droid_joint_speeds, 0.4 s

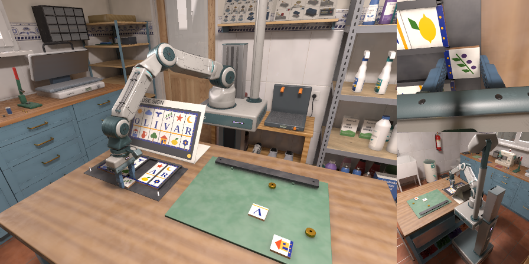R joints 25 65 22 68 -26 51 -88, 689 -146 16, 1 0 -100, 100 0 1, 49. Torso joints 604. Base. Camera 1156 413 531, -80 -42 -43, -45 89 -3

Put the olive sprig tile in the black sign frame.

[0.10, -0.23, -0.03, 0.54, -0.03, -0.29, 0.08, 0.65, 0.000, 0.000, 0.000, 0.000]
